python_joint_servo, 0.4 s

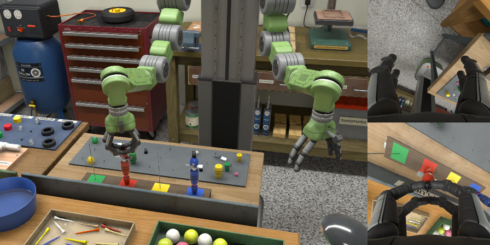R joints 4 34 20 58 122 145 0, 630 -236 167, 0 0 -100, -47 88 0, 6, tips 18 -12 130, 18 10 130, -18 5 130, -18 -6 130. L joints 20 5 63 40 127 138 -130, 538 366 162, 0 0 -100, 53 -85 -1, 126, tips 18 74 147, 18 -74 147, -18 -74 147, -18 74 147. Torso joints 825. Base. Camera 1589 222 871, -84 -22 -50, -24 97 -2
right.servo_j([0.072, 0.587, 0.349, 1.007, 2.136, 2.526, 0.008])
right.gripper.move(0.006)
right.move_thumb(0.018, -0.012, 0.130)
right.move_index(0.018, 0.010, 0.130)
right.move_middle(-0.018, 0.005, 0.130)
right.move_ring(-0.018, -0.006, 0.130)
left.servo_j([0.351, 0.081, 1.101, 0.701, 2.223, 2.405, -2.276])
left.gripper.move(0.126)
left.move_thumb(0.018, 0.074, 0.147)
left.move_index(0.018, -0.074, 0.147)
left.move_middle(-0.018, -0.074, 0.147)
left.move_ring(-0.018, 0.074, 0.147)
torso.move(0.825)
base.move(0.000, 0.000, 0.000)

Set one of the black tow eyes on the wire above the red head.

right.servo_j([0.099, 0.648, 0.217, 1.095, 2.102, 2.569, 0.891])
right.gripper.move(0.000)
right.move_thumb(0.018, -0.005, 0.126)
right.move_index(0.018, -0.003, 0.122)
right.move_middle(-0.018, -0.006, 0.123)
right.move_ring(-0.018, 0.006, 0.123)
left.servo_j([0.351, 0.079, 1.103, 0.702, 2.222, 2.406, -2.277])
